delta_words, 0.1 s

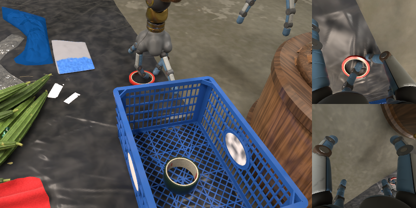R 431 364 921, 0 100 0, -94 0 -34, 195, tips 0 -110 179, 109 0 179, 0 109 179, -109 0 179. L 32 576 823, 0 100 1, 82 0 58, 21, tips 0 20 178, 146 0 158, -1 -20 178, -146 0 158. Camera 595, 6 66 75, 100 -9 0

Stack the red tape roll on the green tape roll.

R right 0 L right 1 down 3 near 1 tipaway 0 close 2t500498501i500500500m501502501r500500500
